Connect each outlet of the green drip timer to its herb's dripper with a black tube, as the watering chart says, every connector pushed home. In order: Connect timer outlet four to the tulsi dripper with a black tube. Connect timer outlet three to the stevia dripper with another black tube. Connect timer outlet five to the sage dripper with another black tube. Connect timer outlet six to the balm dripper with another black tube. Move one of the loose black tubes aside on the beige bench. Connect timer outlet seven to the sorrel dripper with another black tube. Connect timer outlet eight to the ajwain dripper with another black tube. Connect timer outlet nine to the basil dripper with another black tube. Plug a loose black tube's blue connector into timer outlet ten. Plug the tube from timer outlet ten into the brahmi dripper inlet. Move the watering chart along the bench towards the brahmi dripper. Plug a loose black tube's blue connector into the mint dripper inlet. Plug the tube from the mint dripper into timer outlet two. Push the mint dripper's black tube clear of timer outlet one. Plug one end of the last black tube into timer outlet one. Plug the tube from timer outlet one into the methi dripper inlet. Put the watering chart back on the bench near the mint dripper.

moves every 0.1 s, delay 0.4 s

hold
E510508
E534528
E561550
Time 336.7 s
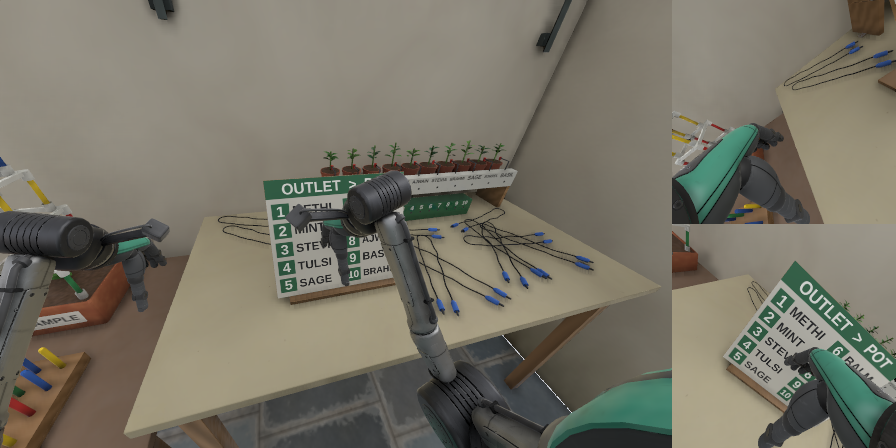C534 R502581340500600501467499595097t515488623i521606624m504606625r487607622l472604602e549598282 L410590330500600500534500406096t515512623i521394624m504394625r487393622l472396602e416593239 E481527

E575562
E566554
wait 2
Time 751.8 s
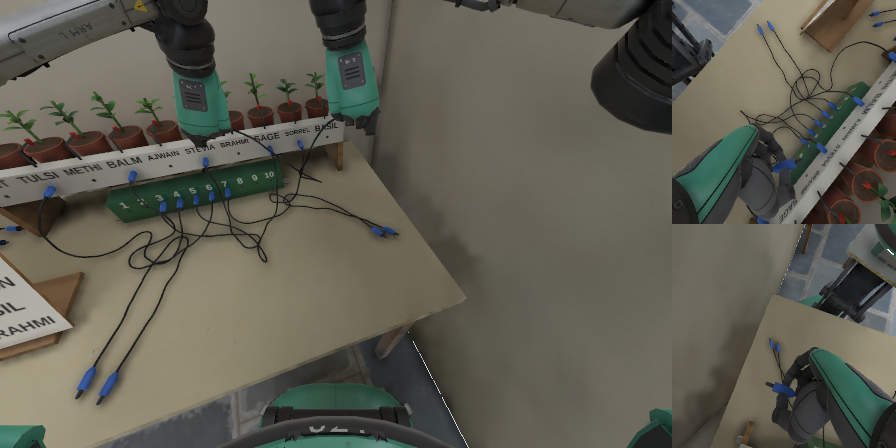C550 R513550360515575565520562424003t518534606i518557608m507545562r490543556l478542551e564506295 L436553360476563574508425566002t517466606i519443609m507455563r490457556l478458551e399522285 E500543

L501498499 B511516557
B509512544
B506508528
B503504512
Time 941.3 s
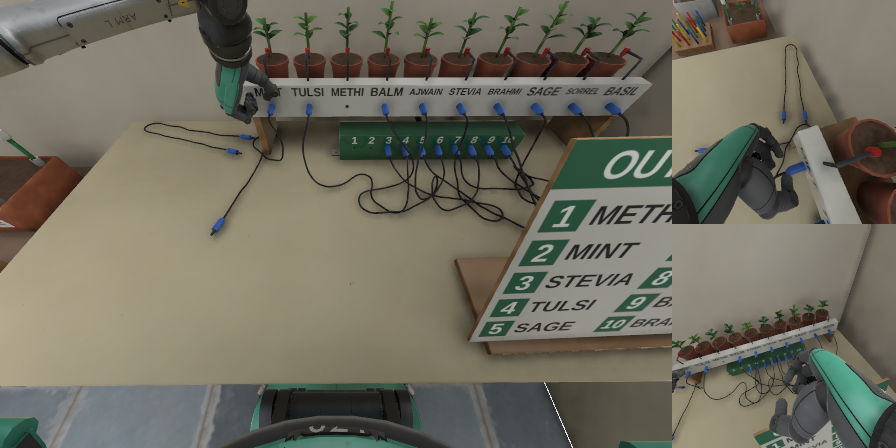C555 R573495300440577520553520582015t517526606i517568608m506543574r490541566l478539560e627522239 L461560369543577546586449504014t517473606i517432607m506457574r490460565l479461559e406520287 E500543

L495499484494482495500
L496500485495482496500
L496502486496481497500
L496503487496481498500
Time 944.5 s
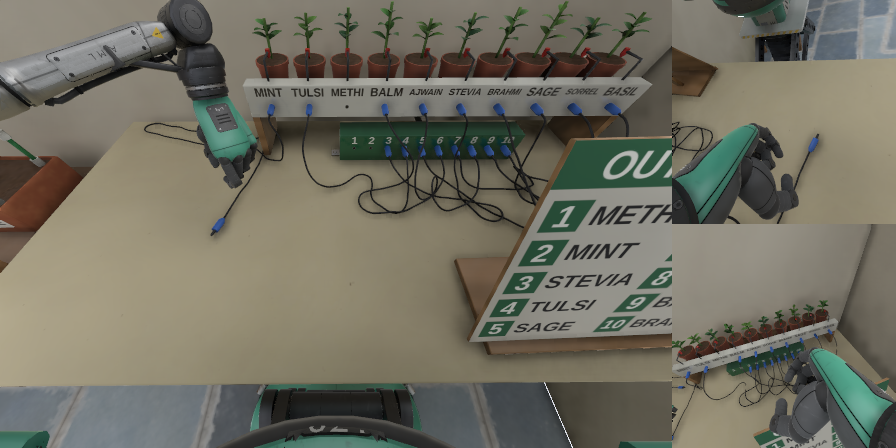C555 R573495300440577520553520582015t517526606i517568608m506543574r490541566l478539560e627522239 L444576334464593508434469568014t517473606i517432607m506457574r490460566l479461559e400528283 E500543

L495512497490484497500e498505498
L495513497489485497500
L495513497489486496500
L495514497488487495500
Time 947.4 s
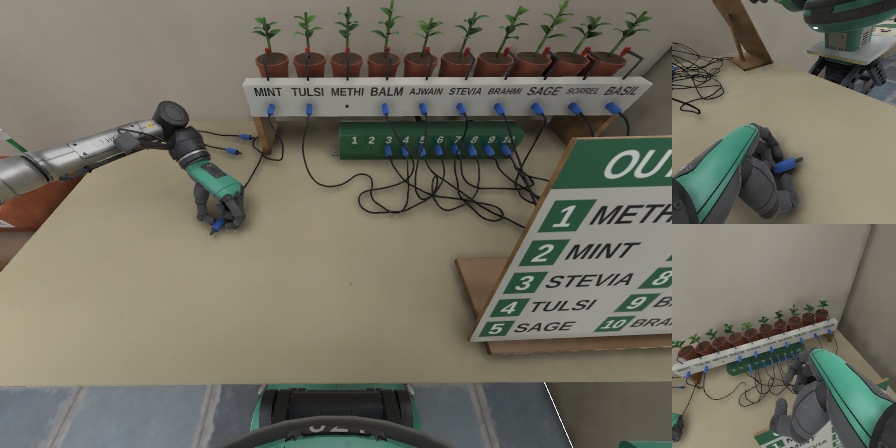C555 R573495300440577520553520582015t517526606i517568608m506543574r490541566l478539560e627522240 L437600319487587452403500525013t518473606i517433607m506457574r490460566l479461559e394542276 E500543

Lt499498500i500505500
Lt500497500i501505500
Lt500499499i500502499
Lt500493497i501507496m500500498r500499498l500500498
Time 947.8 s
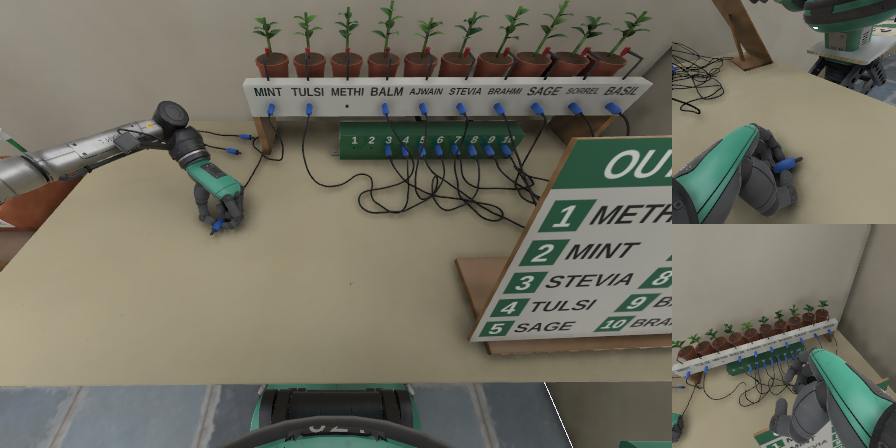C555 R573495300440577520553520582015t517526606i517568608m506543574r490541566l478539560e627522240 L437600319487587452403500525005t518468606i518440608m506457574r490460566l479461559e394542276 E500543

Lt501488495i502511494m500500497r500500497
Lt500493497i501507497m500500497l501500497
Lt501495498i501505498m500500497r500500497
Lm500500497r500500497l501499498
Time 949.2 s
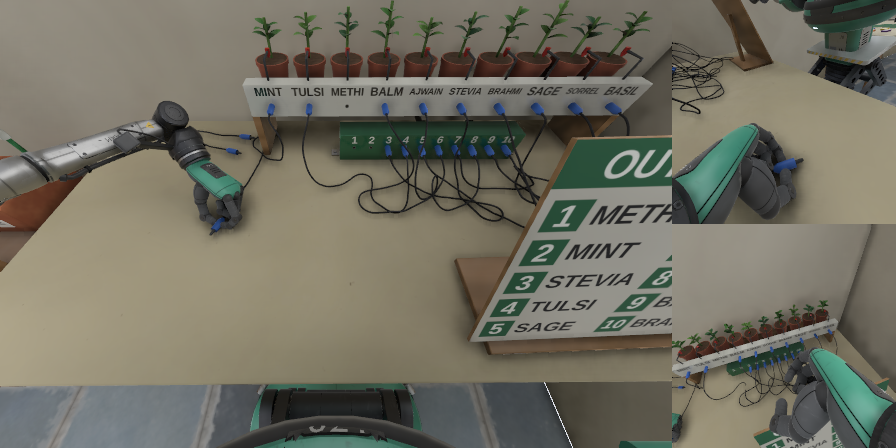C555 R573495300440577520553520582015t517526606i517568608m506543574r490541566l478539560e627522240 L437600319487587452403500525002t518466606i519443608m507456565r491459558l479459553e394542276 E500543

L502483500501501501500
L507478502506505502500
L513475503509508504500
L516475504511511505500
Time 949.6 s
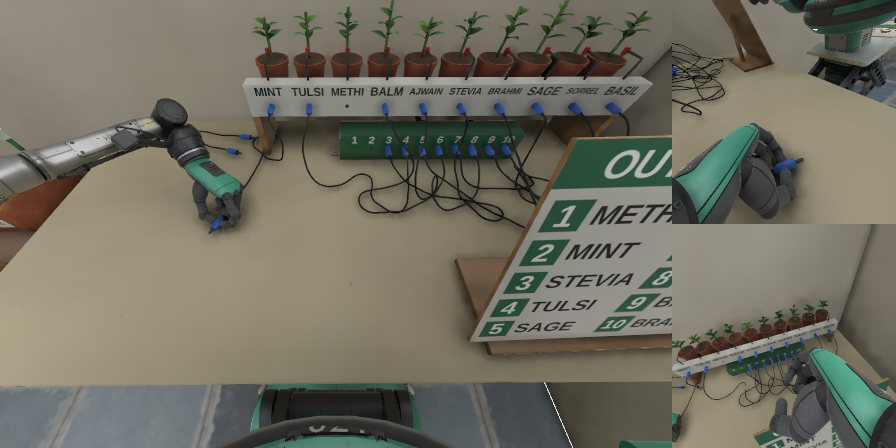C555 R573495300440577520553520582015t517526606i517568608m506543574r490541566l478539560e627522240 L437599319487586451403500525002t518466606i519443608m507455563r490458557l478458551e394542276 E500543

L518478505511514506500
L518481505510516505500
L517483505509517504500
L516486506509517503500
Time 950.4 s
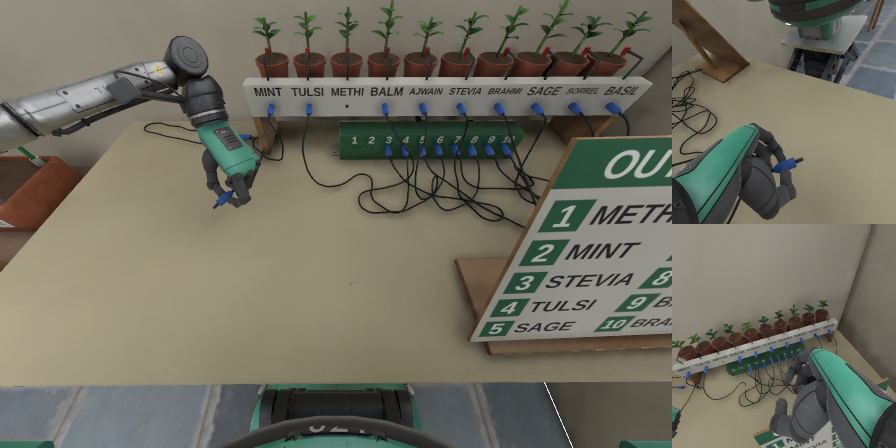C555 R573495300440577520553520582015t517526606i517568608m506543574r490541566l478539560e627522240 L447582324467592481417481552003t518466606i519443608m507455562r490458556l478458551e397533280 E500543

L515493506507518501500
L515494505506519501500
L515495505506519501500e513491507
L515496506505519500500e512485506
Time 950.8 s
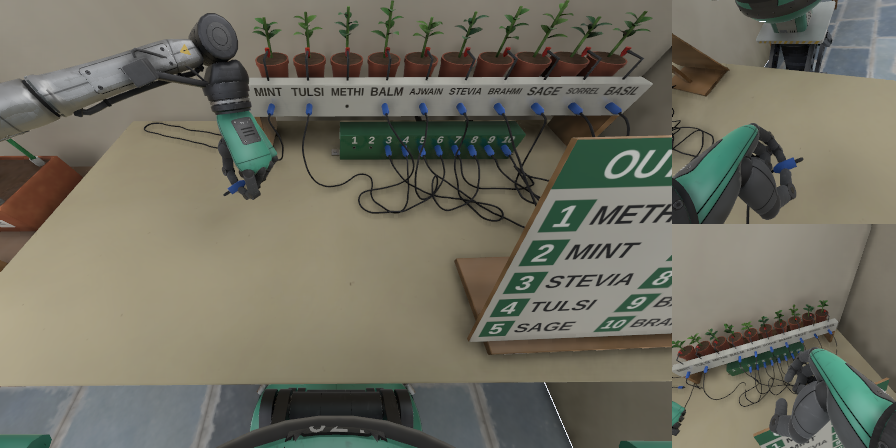C555 R573495300440577520553520582015t517526606i517568608m506543574r490541566l478539560e627522240 L454578327461592500433471568003t518467606i519443608m507455562r490458556l478458551e403530285 E500543

L515496506505518500500e512484506
L515498506505518500500t500494497i501506496r500499499
L515498506505519499500t500495498i501506497
L515499506505519499500
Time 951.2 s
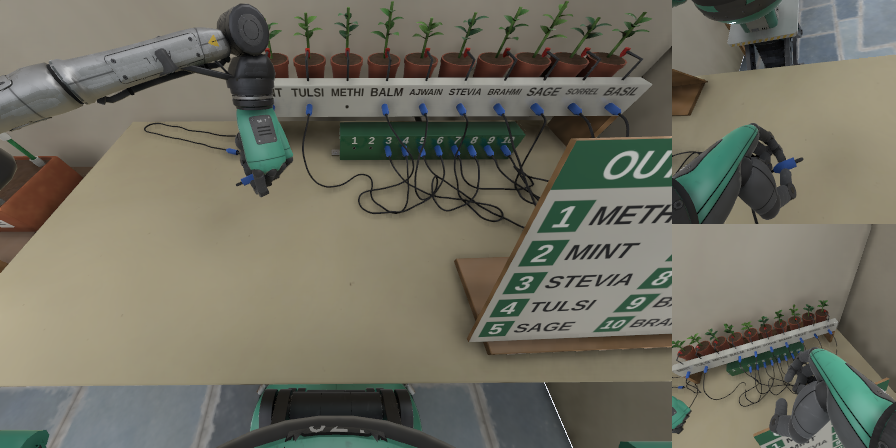C555 R573495300440577520553520582015t517526606i517568608m506543574r490541566l478539560e627523239 L460576330462591519454464581003t518467606i519443608m507455562r490458556l478458551e408528289 E500543

L515499506504519499500
L515499506504519500500
L515500507504519500500
L515501507504519499500
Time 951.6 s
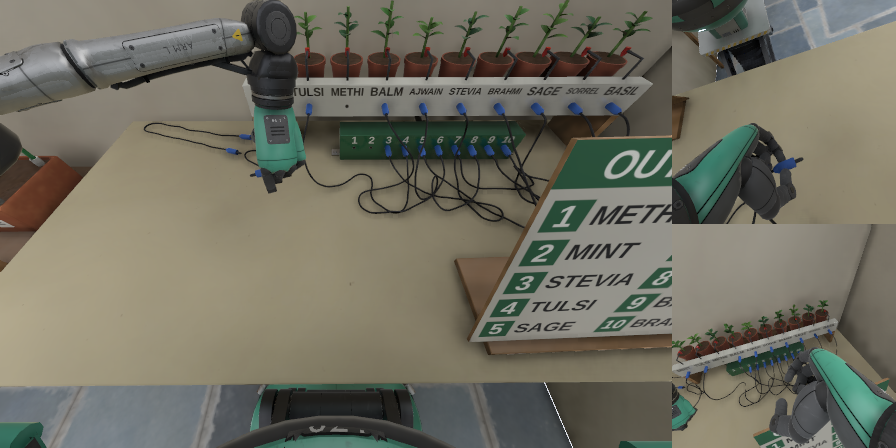C555 R573495300440577520553520582015t517526606i517568608m506543574r490541566l478539560e627522239 L467575334470589534477458588003t518466606i518443608m507455562r490457556l478458551e413523291 E500543

L515502507503519499500
L515502506503519499500
L516502507503519499500
L516503507503519499500
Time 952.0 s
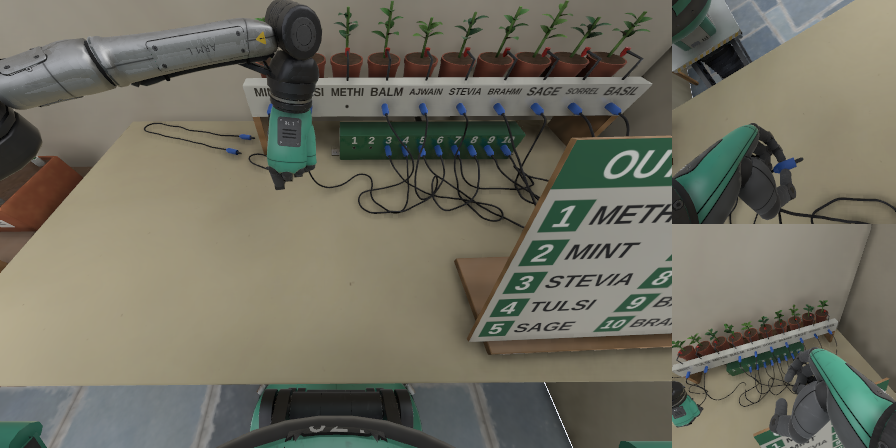C555 R573495300440577520553520582015t517526606i517568608m506543574r490541566l478539560e627522240 L474575337482587546502453588003t518467606i518443608m507455562r490457556l478458551e417523293 E500543

L516503507503519499500
L516504507503519500500
L517504508503519500500
L517505508503519500500
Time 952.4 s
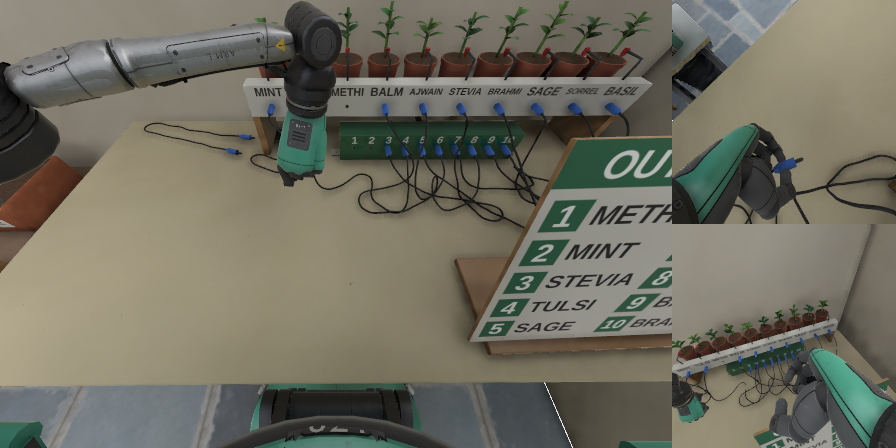C555 R573495300440577520553520582015t517526606i517568608m506543574r490541566l478539560e627522240 L481576340497585553525449582003t518467606i518443608m507455562r490457556l478458551e421523294 E500543

L518505508502520499500
L518506508502520500500
L518507508503519500500
L519508509503519500500
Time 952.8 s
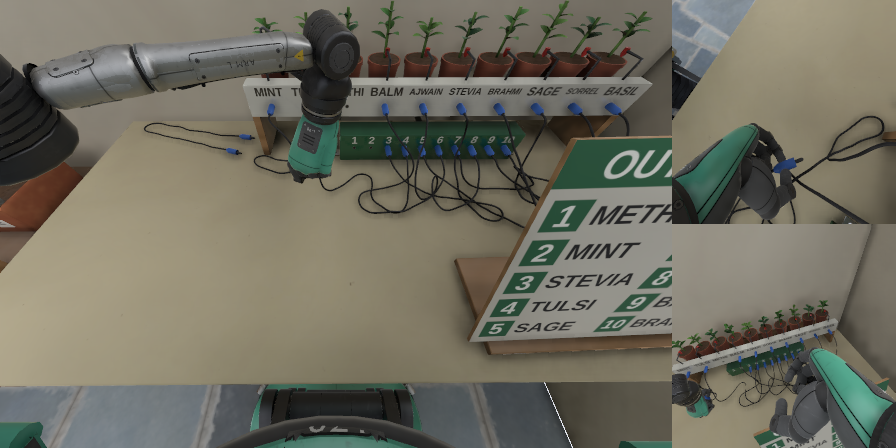C555 R573495300440577520553520582015t517526606i517568608m506543574r490541566l478539560e627522240 L488577344512583555547446570003t518467606i518443608m507455562r490457556l478458551e425523295 E500543

L521509509503519501500
L522509509503519502500
L523510509503519502500t500493497i501507497
L524512510504519502500t500494497
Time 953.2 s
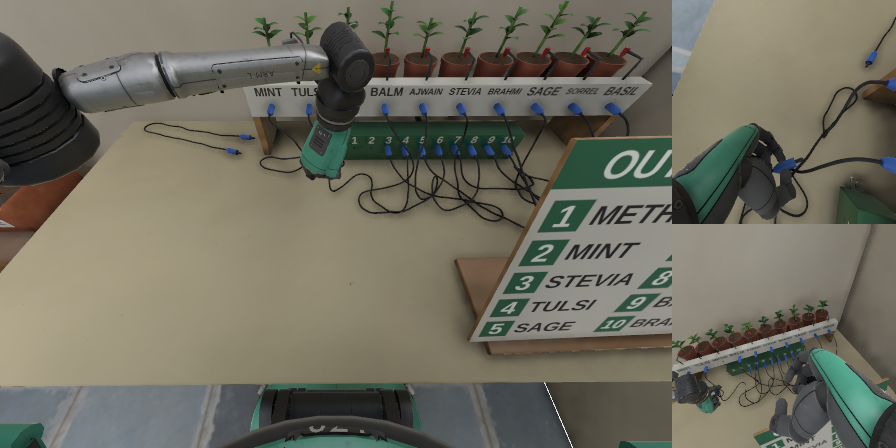C555 R573495300440577520553520582015t517526606i517568608m506543574r490541566l478539560e627522240 L497580347528581552564444553003t518467606i518443608m507455562r490457556l478458551e429524296 E500543

L526514510505518503500t500493497
L529516511506517504500t501492496i502508496
L529517510507516505500t501490496i502510495
L524514508506512504500t501489495i502511494
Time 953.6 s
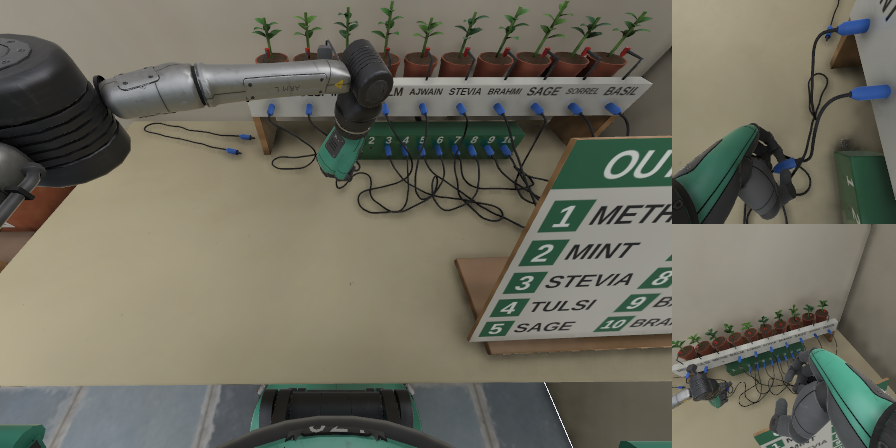C555 R573495300440577520553520582015t517526606i517568608m506543574r490541566l478539560e627522240 L507585351539580546578445530003t518466606i518443608m507455562r490457556l478458551e435525298 E500543

L516510505505507503500t501488494i502512493
L508505502t501489494i502510494
Lt500493497i501507497
Li501506497
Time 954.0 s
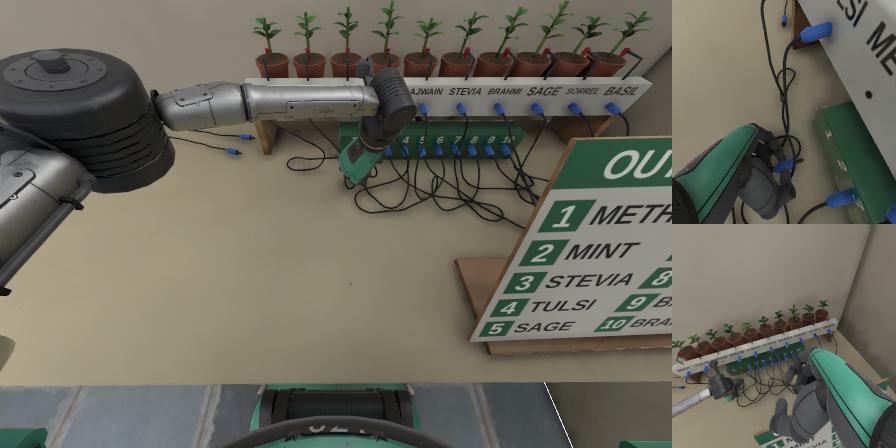C555 R573495300440577520553520582015t517526606i517568608m506543574r490541566l478539560e627522240 L518591356545579542586449506002t518466606i519443608m507455562r490457556l478458551e446528298 E500543

hold
hold
hold
hold
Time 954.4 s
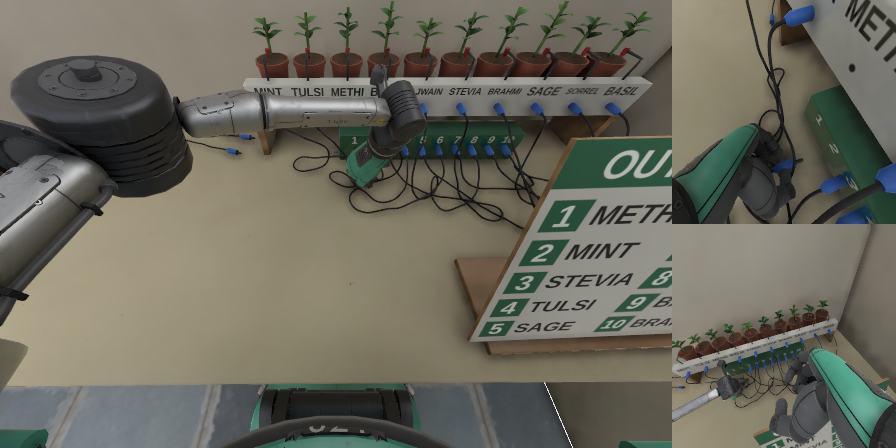C555 R573495300440577520553520582015t517526606i517568608m506543574r490541566l478539560e627522240 L522593357545579543587450501002t517466606i518443608m507455562r490457556l478458551e450529298 E500543

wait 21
L501499505
L501498510499499499500
L501497512499498499500
L500496513499498499500
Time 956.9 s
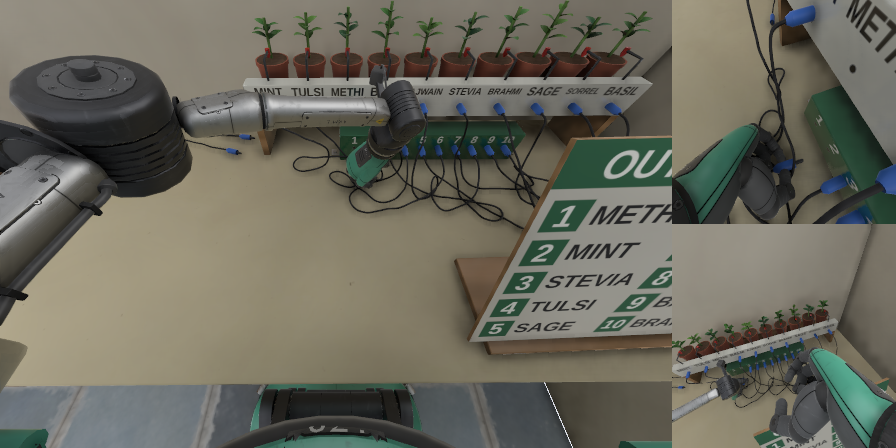C555 R573495300440577520553520582015t517526606i517568608m506543574r490541566l478539560e627522240 L521593357545579543587450501003t517466607i518443609m507455562r490457556l478458551e450529298 E500543

L500496513499498499500
L500497512499498498500e507507499
L501498509e506509499
L500500507e504507499
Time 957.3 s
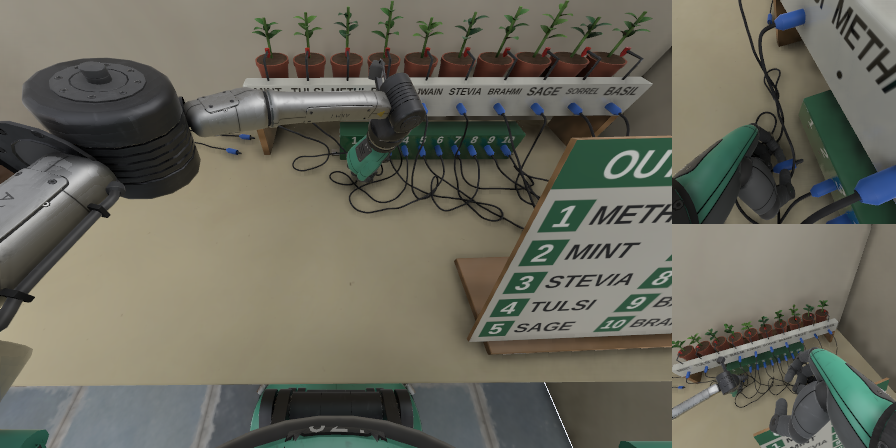C555 R573495300440577520553520582015t517526606i517568608m506543574r490541566l478539560e627522240 L522593361545579543586449503003t517466607i518443609m507455562r490457556l478458551e452529298 E500543

L500500505e504504500
L500500505
L501499505
L501498504
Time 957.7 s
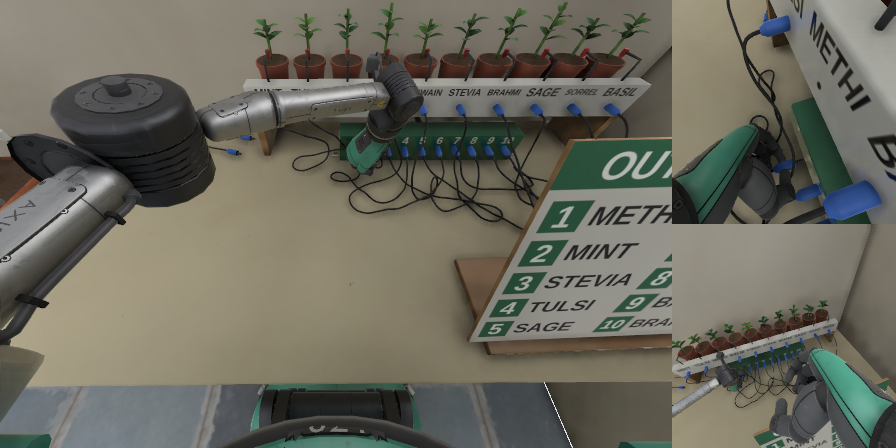C555 R573495300440577520553520582015t517526606i517568608m506543574r490541566l478539560e627522239 L522592366545579542585448506003t517466607i518443609m507455562r490457556l478458551e455532297 E500543

L501498503t501493497i501508496
Lt502492496i502509495
Lt501490495i502510494
Lt501489495i502511494
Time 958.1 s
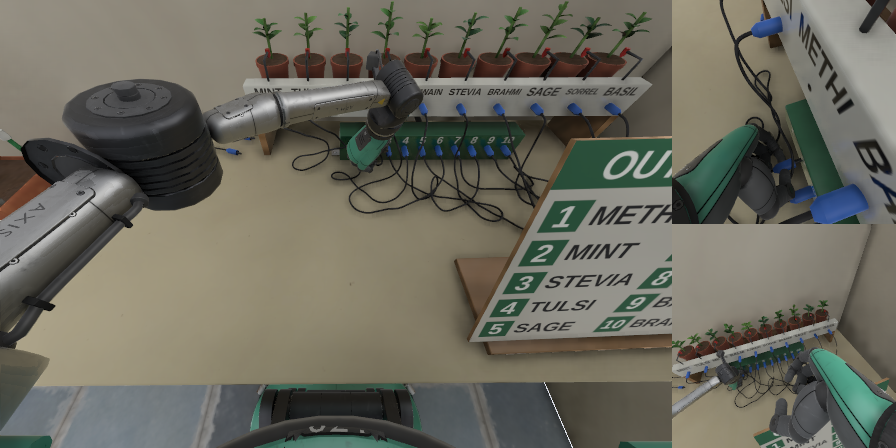C555 R573495300440577520553520582015t517526606i517568608m506543574r490541566l478539560e627522239 L522592367545578542585448506002t517466606i518443608m507455562r490457556l478458551e457533297 E500543

Lt502486492i503514492m500500501
L500500503t503479487i505520486r500500501
L501499506t503477486i505522485
L501499507
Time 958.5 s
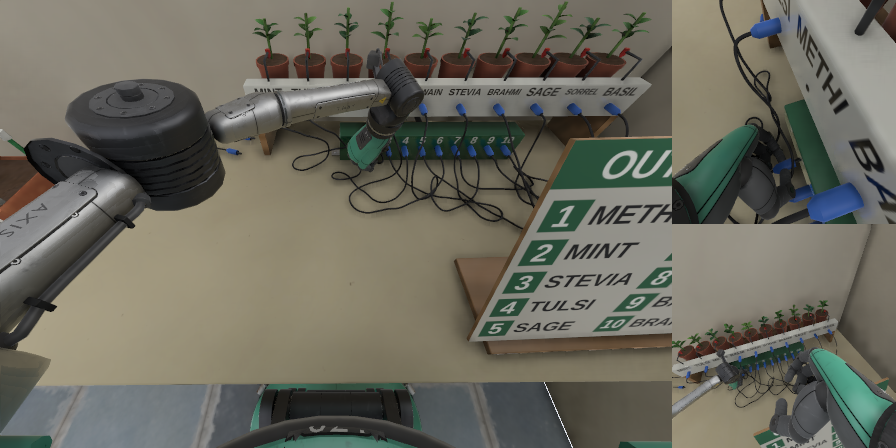C555 R573495300440577520553520582015t517526606i517568608m506543574r490541566l478539560e627522239 L522591368545578543585448506002t517466606i518443608m507455562r490457556l478458551e457533297 E500543

L501499508r499500500
L501499509m500500499
L501498510
L501498511
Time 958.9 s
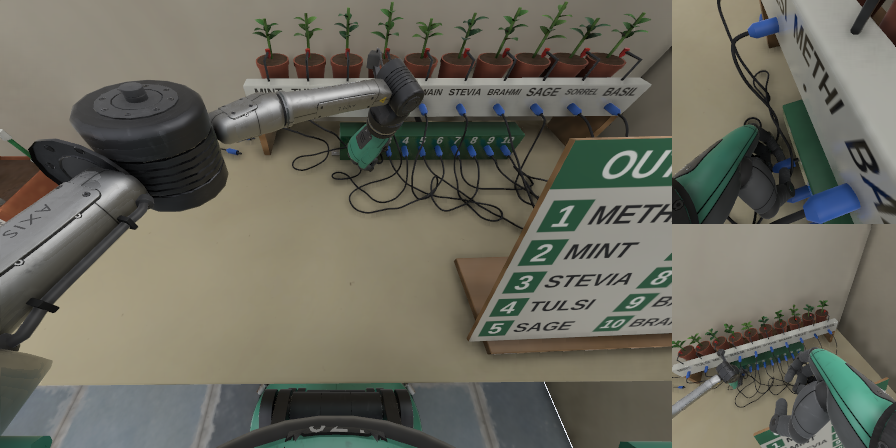C555 R573495300440577520553520582015t517526606i517568608m506543574r490541566l478539560e627522240 L522592369545579542585448506001t517464606i518442608m507455563r490457556l478458551e458533297 E500543

L501499513
hold
hold
hold
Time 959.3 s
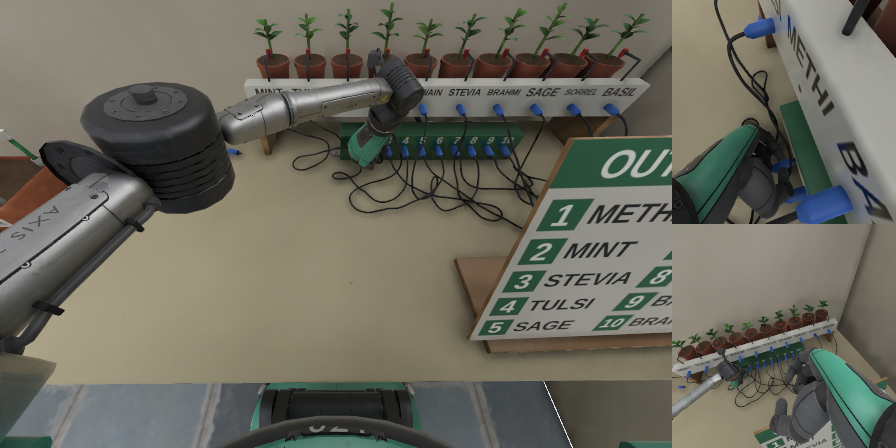C555 R573495300440577520553520582015t517526606i517568608m506543574r490541566l478539560e627523240 L523592370545579542585448507000t516463605i518442608m507455562r489457556l478458551e460533297 E500543

hold
hold
L501499504
L501499501
L500499499
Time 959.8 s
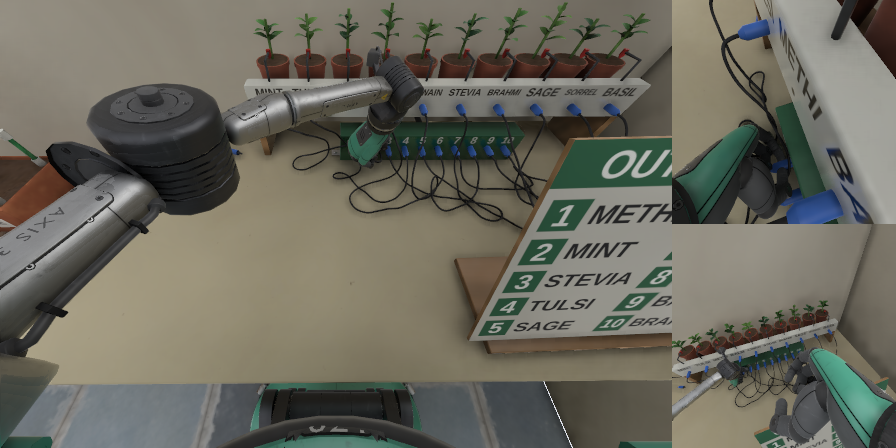C555 R573495300440577520553520582015t517526606i517568608m506543574r490541566l478539560e627523240 L523592372545578543585448506000t515463605i518441608m507455562r489457556l478458551e462533297 E500543

L500499498
L500499498
hold
Lt504481488i505522485r500499499
hold
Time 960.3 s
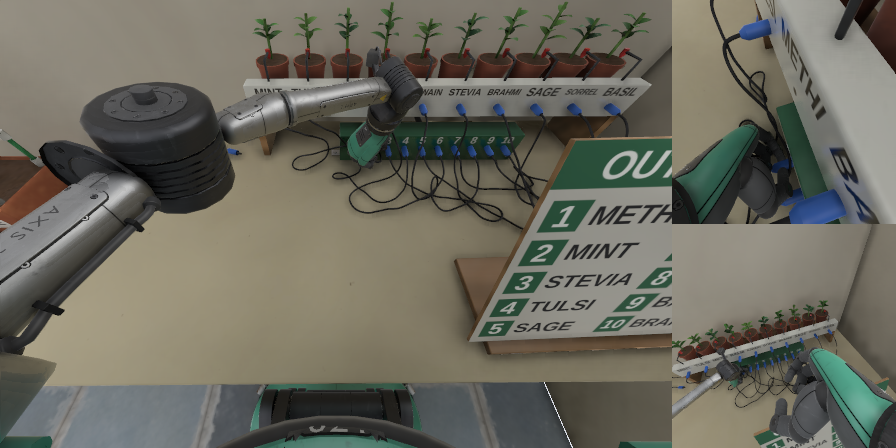C555 R573495300440577520553520582015t517526606i517568608m506543574r490541566l478539560e627522239 L522592371545578543585448506000t516463605i518442608m507455562r489457556l478458551e460533296 E500543

Lt504479487i505523484
Lt503486492i503516489m500501503r500501502l500501501
Lt502499498i501502496m500501506r500501503l501502506
Lt501508502i498492499m500503509r500503508l501502505
Lt501509500i498490499m500501509
Lt501510501i498490500r500501505l500500502
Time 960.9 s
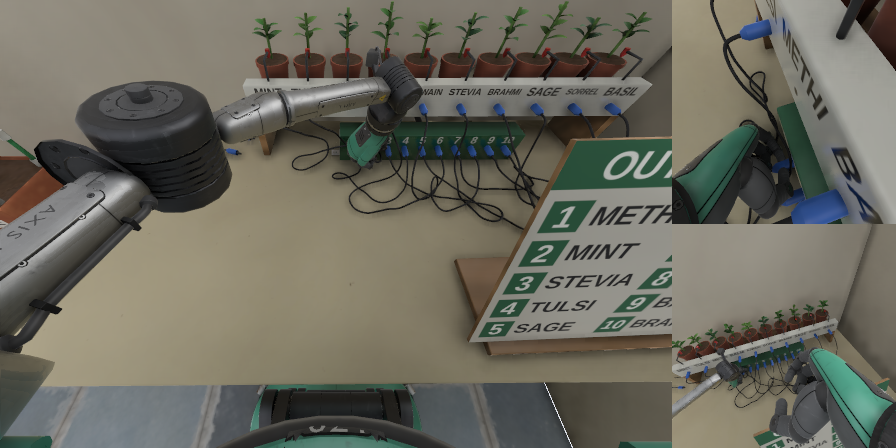C555 R573495300440577520553520582015t517526606i517568608m506543574r490541566l478539560e627522239 L522592370545578543585448506000t516464606i518442609m507455562r490456556l478458551e459533296 E500543

Lt500508500i499495500r500501503l500500502
Li500499500r500500502
Lt500503501l500500502
L499497499
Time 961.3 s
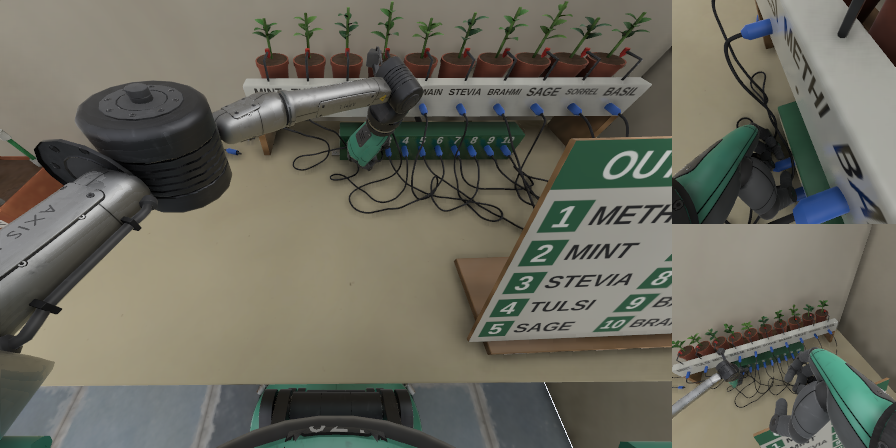C555 R573495300440577520553520582015t517526606i517568608m506543574r490541566l478539560e627522239 L522592370545578543585448506011t517471606i517434607m507457573r490460563l479461556e459533297 E500543

L497495497t500500501i500501501
L496493492t500499500i500501500l501500501
L495492488t500497499
L496492485
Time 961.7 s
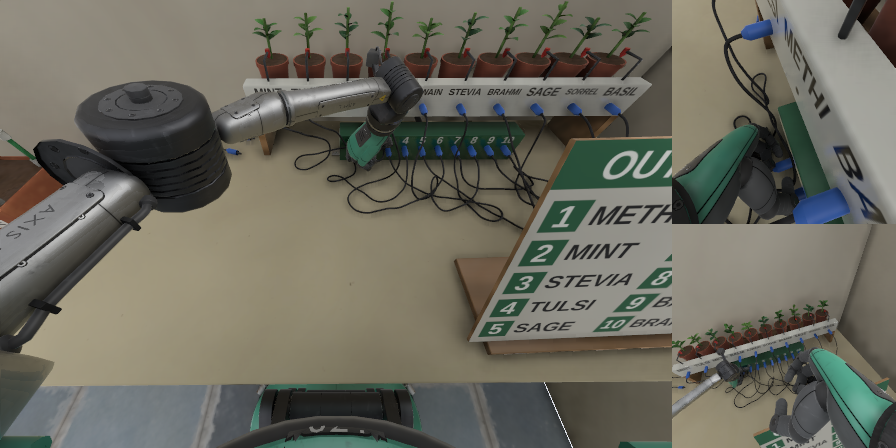C555 R573495300440577520553520582015t517526606i517568608m506543574r490541566l478539560e627522239 L522592370545578543585448506018t517477606i517432607m507457574r490460566l478461558e459533297 E500543

L497494482t500498500
L498496481
L497495480500500501500t500499500
L493490478501500503500
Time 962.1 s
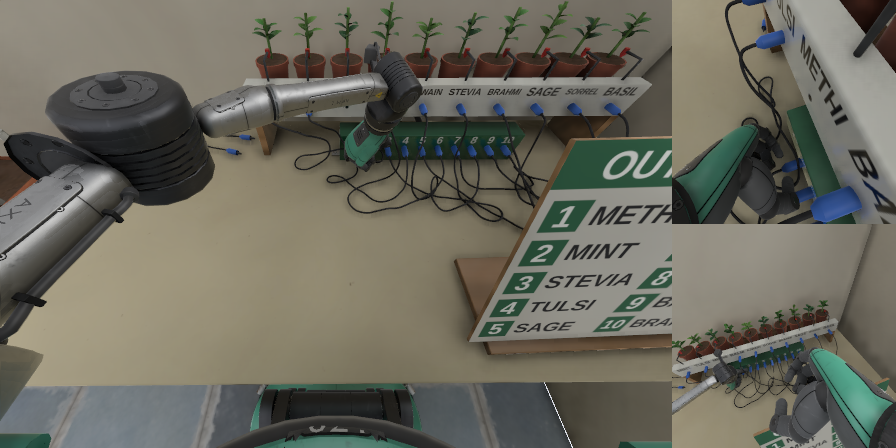C555 R573495300440577520553520582015t517526606i517568608m506543574r490541566l478539560e627522239 L520589366545578543585448506016t517476606i517433607m507457574r490460566l479461559e455531297 E500543

L488484475502500506500
L479483476505500511500
L473486478506500514500
L476490482505500511500
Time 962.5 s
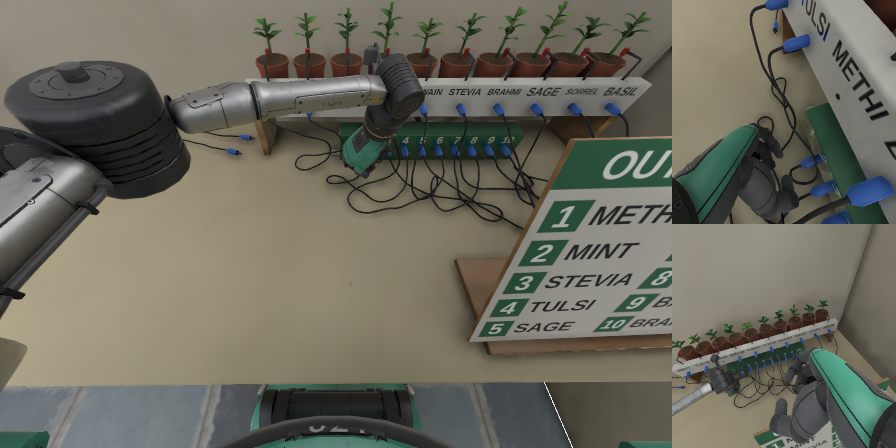C555 R573495300440577520553520582015t517526606i517568608m506543574r490541566l478539560e627522239 L519586358544578543586449505014t517474606i517433607m507457574r490460566l479461559e449530298 E500543

L484492487503500507500
L492495493
hold
hold
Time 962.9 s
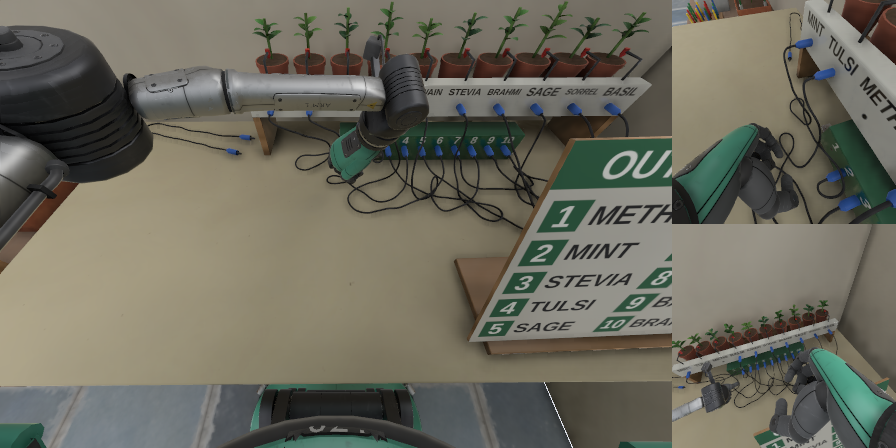C555 R573495300440577520553520582015t517526606i517568608m506543574r490541566l478539560e627522239 L510580349533581549592462502014t517474606i517433607m507457574r490460566l479461559e442524298 E500543

hold
Lt504498501i500497502m500500501
Lt525486503i499479509m499501515r500501505l500500501
L499500500501500500500t543467496i502452507m497472545r499491535l499500516
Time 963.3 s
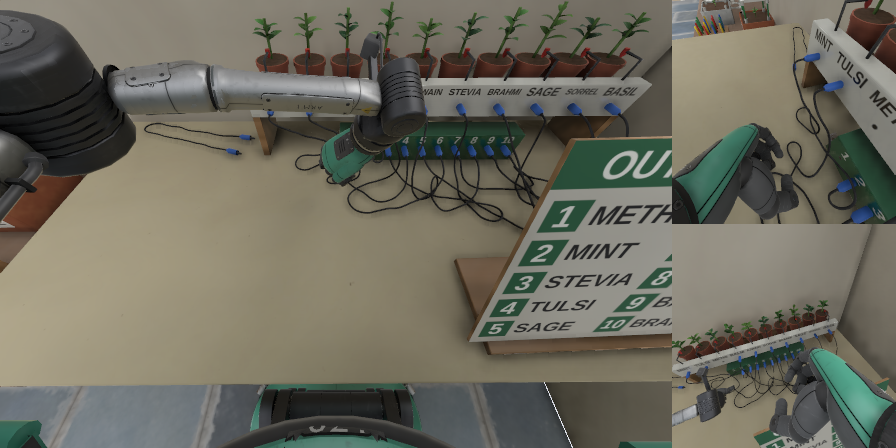C555 R573495300440577520553520582015t517526606i517568608m506543574r490541566l478539560e627522239 L507579346529581550594465501014t517474606i517433607m507457574r490460566l479461559e439522298 E500543

Lt544450482i503435491m497419544r494449554l493479540
Lt523443469i508448482m499398515r493405532l483438538
Lt497450468i508475486m501421487r494405497l481422512
Lt488469479i507491492r497442477l487441490
Lt491488492i503499499m500492494l496476487
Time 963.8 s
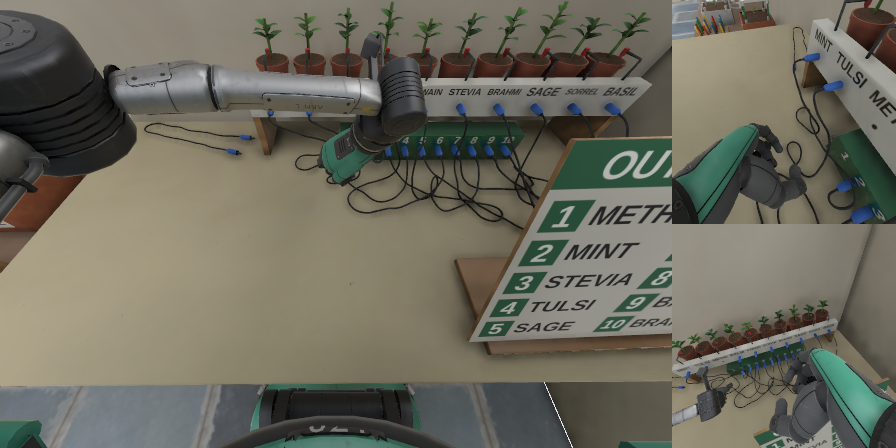C555 R573495300440577520553520582015t517526606i517568608m506543574r490541566l478539560e627522239 L507579346529581551594465501013t541462610i516411617m505456593r490461576l479462563e439522298 E500543

Lt497502505i502506506m500525514r500505504l500496497
Lt494512514i502514513m500580512r503553522l502518510
Lt485519518i502525518m501603473r507597499l511562507
Lt477521517i502520513m501577445r507592457l517578475
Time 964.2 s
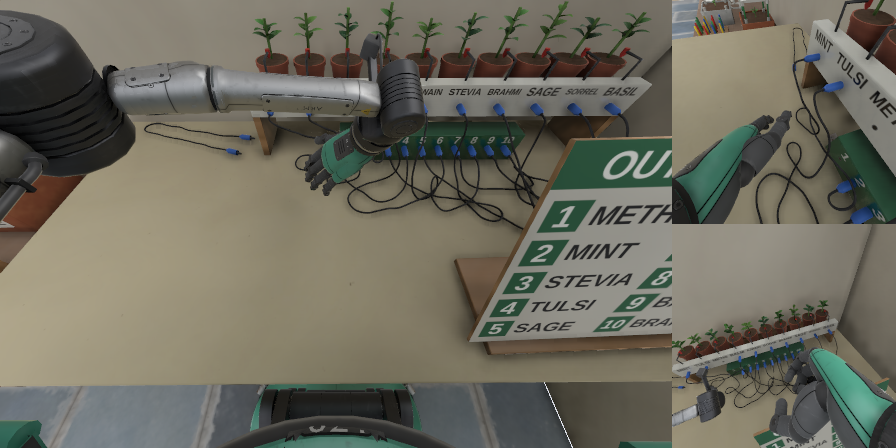C555 R573495300440577520553520582015t517526606i517568608m506543574r490541566l478539560e627522239 L507579346529581551594465501028t562399575i525360601m504354609r483360603l460388595e439522298 E500543

Lt480513507r500553442l514558456
Lt489505502i500508504r500512459l508519459
Lt497502499m500500493r502501488l503500481
Lt500502500m500499494r501499494l501499493
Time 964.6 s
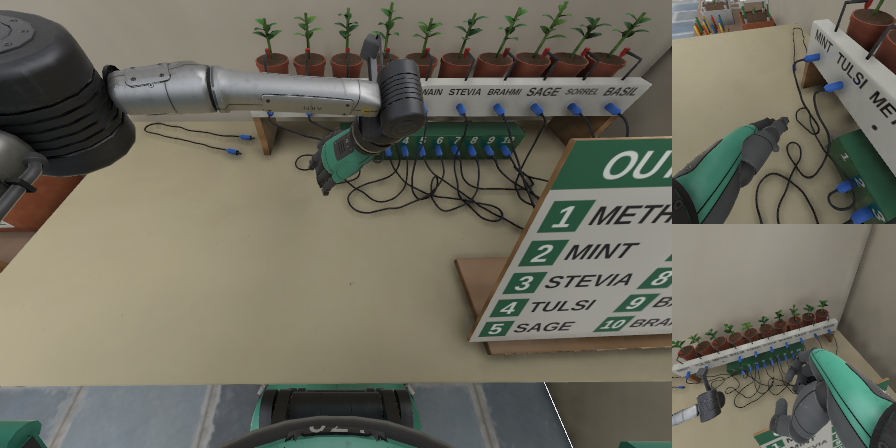C555 R573495300440577520553520582015t517526606i517568608m506543574r490541566l478539560e627522239 L507579346529581551594465501000t552408587i528373612m505430619r490410621l464406603e439522298 E500543

L500499500499502501500t500502501
L500499501499504501500t500502500l500500498
L499498502498508502500t500501500
L498498503497513503500
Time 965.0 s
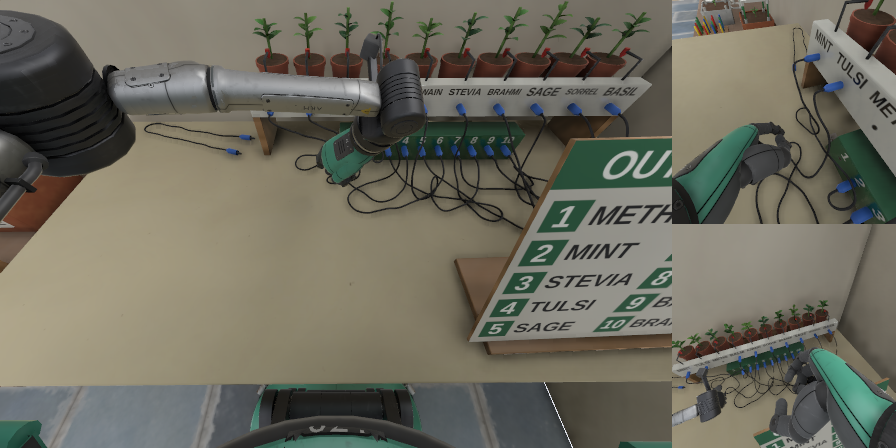C555 R573495300440577520553520582015t517526606i517568608m506543574r490541566l478539560e627522239 L507579346529581551594465501000t533420594i529389621m505461569r490463562l478463558e439522298 E500543

L497498503496516504500
L497498503495518504500
L498498503495518505500
L498498502496518505500
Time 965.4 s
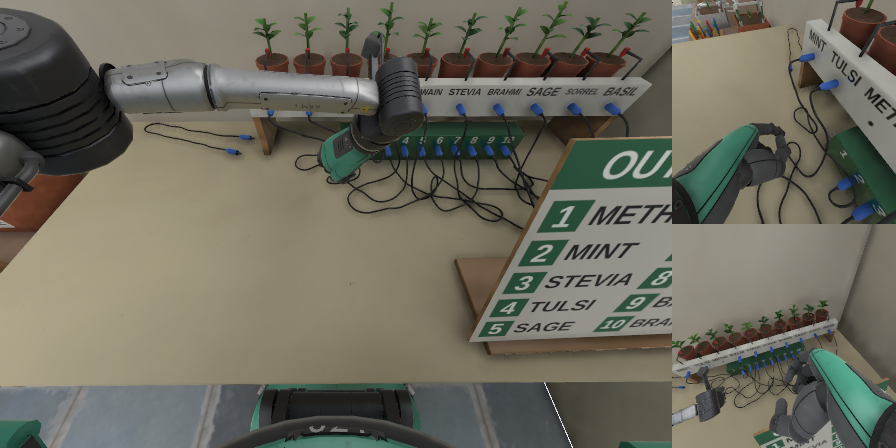C555 R573495300440577520553520582015t517526606i517568608m506543574r490541566l478539560e627522239 L507578347531582548594467496000t533422594i529390621m505460564r490462559l478463554e438522298 E500543

L498498502497518505500
L498498503497518505500
L499498502497518506500
L499498502497518506500
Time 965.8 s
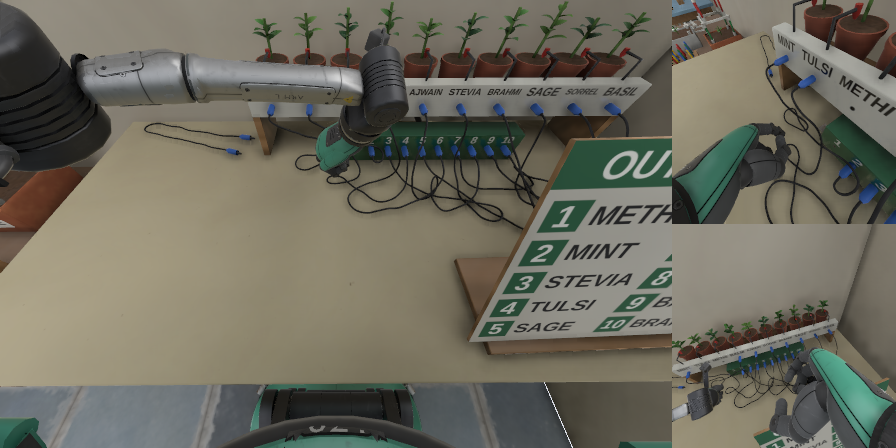C555 R573495300440577520553520582015t517526606i517568608m506543574r490541566l478539560e627522239 L506578347536587534593472475000t533422594i529390621m505460564r490462559l478463554e434520297 E500543

L499498502498518506500
L499498502498518506500
L499498502498518507500
L498498502499518507500
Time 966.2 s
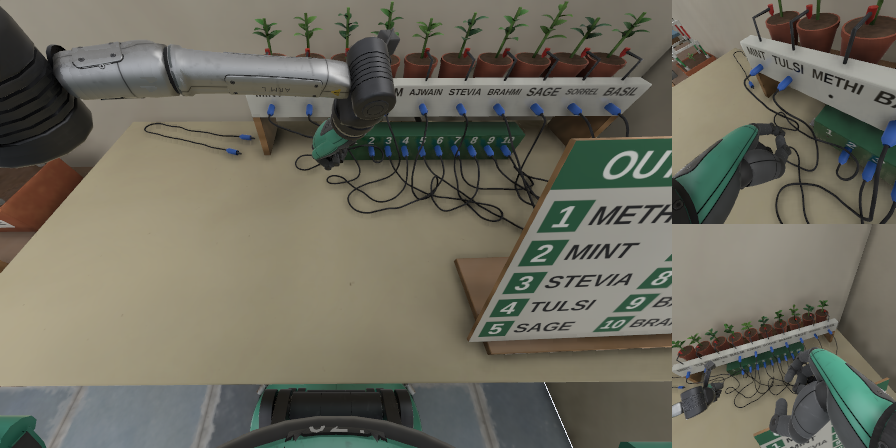C555 R573495300440577520553520582015t517526606i517568608m506543574r490541566l478539560e627522239 L505578348536591520585477452000t533422594i529390621m505460564r490462559l478463554e431518296 E500543

L498498502500518507500
L499498502500518506500
L499498502500517506500
L499498502500517507500
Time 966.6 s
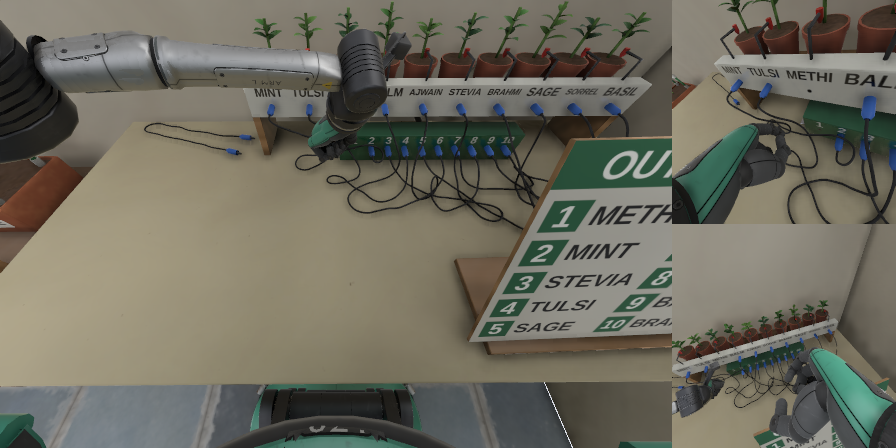C555 R573495300440577520553520582015t517526606i517568608m506543574r490541566l478539560e627522239 L505577348530595507571483432000t533422594i529390621m505460564r490462559l478463554e430517296 E500543

L499498502501518507500
L499498502501518506500
L499498502502518506500
L499497503502518507500
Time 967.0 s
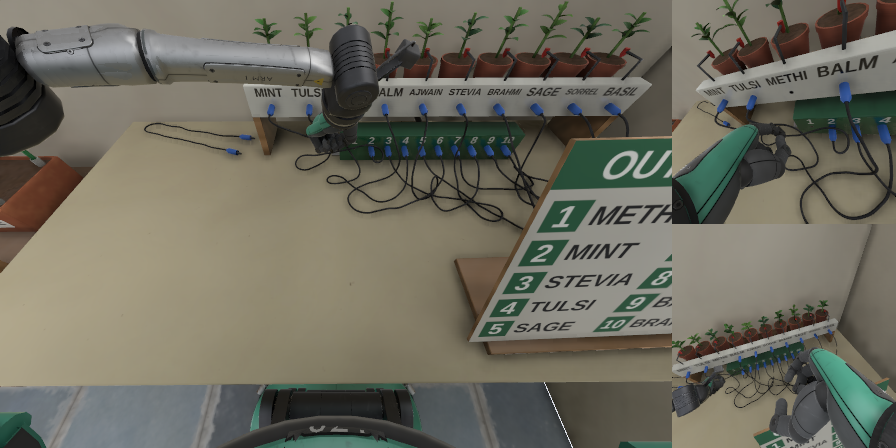C555 R573495300440577520553520582015t517526606i517568608m506543574r490541566l478539560e627522239 L504576349522598500553489416000t533422594i529390621m505460564r490462559l478463554e428515295 E500543

L499497503503517507500
L499497503503517506500
L498498503502515505500
L498498503502510503500
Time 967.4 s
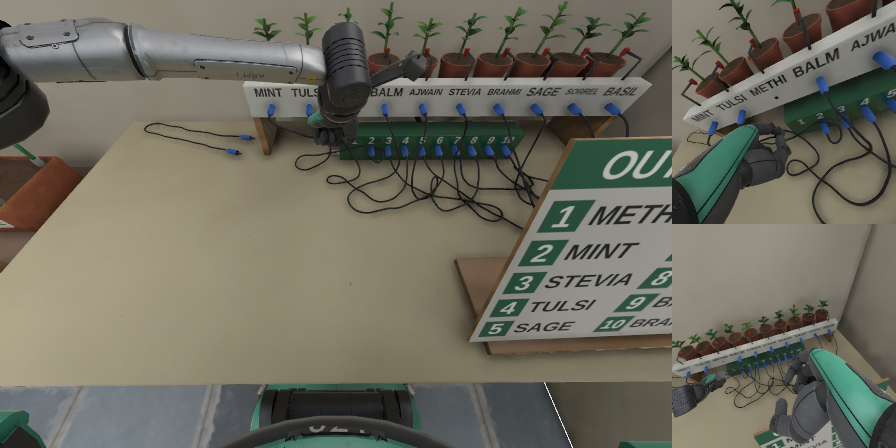C555 R573495300440577520553520582015t517526606i517568608m506543574r490541566l478539560e627522239 L503576350511599497530494405000t533422594i529390621m505460564r490462559l478463554e426514294 E500543

L499498502501506501500
hold
hold
L500500500
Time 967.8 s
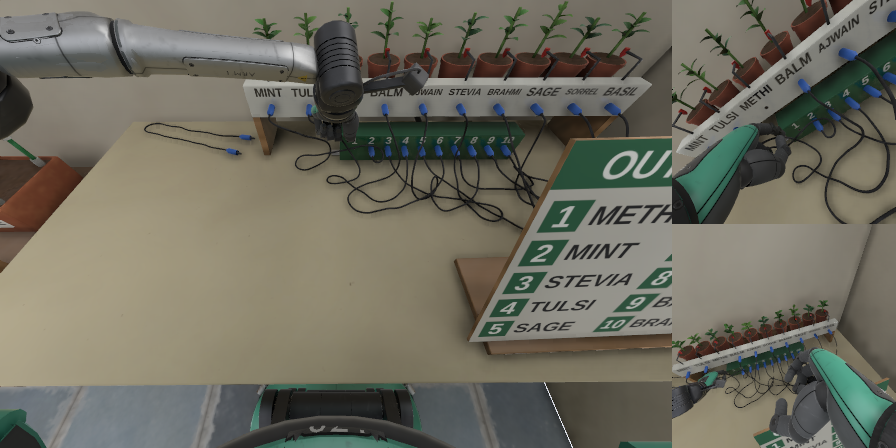C555 R573495300440577520553520582015t517526606i517568608m506543574r490541566l478539560e627522239 L502575351501600499506499400000t533422594i529390621m505460564r490462559l478463554e424513294 E500543

hold
L501504502
L504510505
L505514506
L503514504
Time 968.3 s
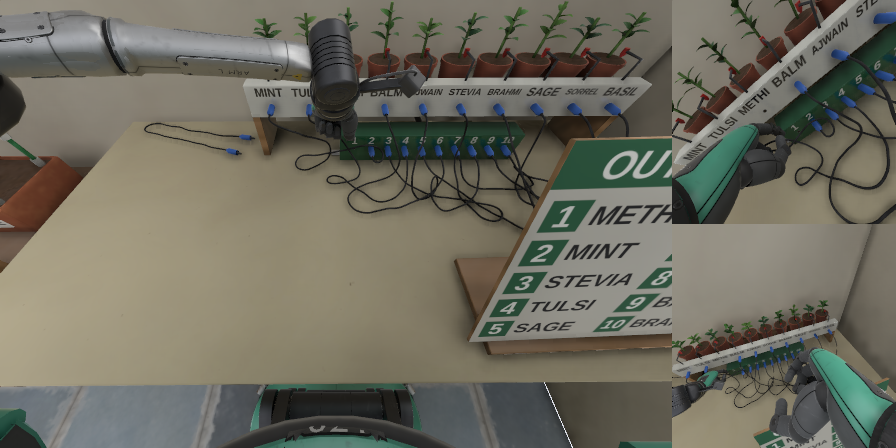C555 R573495300440577520553520582015t517526606i517568608m506543574r490541566l478539560e627522239 L502574352500600500501500400000t533422594i529390621m505460564r490462559l478463554e423513293 E500543

L501513502
L501514500
L501514500
L500514501
